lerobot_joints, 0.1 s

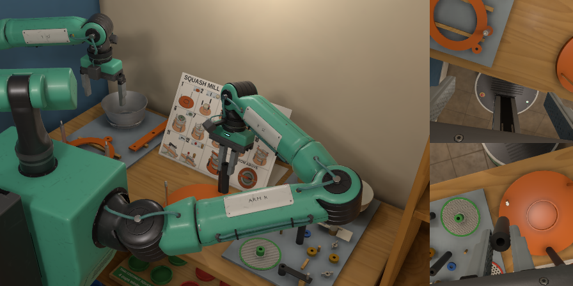R joints 117 62 -99 121 -61 100 -107, 425 -280 251, -20 4 -98, 22 98 -1, 21. L joints 120 38 -92 110 -63 97 -107, 482 137 328, 0 0 -100, 0 -100 0, 110. Torso joints 621. Base. Camera -575 -683 1108, 74 33 -58, 42 -91 3
{"right_j1.pos": 116.5, "right_j2.pos": 61.8, "right_j3.pos": -98.8, "right_j4.pos": 120.8, "right_j5.pos": -60.8, "right_j6.pos": 99.9, "right_j7.pos": -106.7, "right_grip.pos": 19, "left_j1.pos": 119.6, "left_j2.pos": 38.3, "left_j3.pos": -91.9, "left_j4.pos": 109.9, "left_j5.pos": -62.6, "left_j6.pos": 97.4, "left_j7.pos": -106.9, "left_grip.pos": 100, "t1.pos": 621.0, "forward.pos": 0.0, "left.pos": 0.0, "turn_left.pos": 0.0}

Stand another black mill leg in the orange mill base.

{"right_j1.pos": 115.8, "right_j2.pos": 60.0, "right_j3.pos": -97.8, "right_j4.pos": 122.0, "right_j5.pos": -60.0, "right_j6.pos": 99.4, "right_j7.pos": -108.3, "right_grip.pos": 0, "left_j1.pos": 119.6, "left_j2.pos": 38.2, "left_j3.pos": -91.9, "left_j4.pos": 109.9, "left_j5.pos": -62.5, "left_j6.pos": 97.4, "left_j7.pos": -106.9, "left_grip.pos": 100, "t1.pos": 620.8, "forward.pos": 0.0, "left.pos": 0.0, "turn_left.pos": 0.0}
